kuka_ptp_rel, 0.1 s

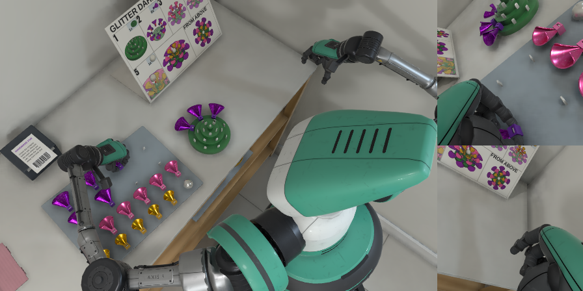R joints 105 103 -66 138 -92 80 -143, 388 -332 1032, -1 -1 -100, 100 -1 -1, 52, tips 15 1 125, 15 92 126, 6 43 74, -10 40 66, -22 39 59. L joints 70 62 -61 83 110 -73 -68, 537 287 824, 1 0 -100, -17 99 0, 3, tips 15 -33 124, 16 -58 126, 6 -43 74, -10 -40 66, -21 -39 59. Torso joints 189. Camera 27 384 1938, 31 -32 -89, -59 -80 8

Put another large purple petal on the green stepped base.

L: PTP_REL {A1 0.27, A2 0.07, A3 0.14, A4 0.17, A5 0.01, A6 -0.31, A7 0.30}
L: GRIP(0.1)
L: SET_thumb({thumb_x 0.0, thumb_y -1.5, thumb_z -1.0})
L: SET_index({index_x 0.5, index_y 1.4, index_z -0.9})
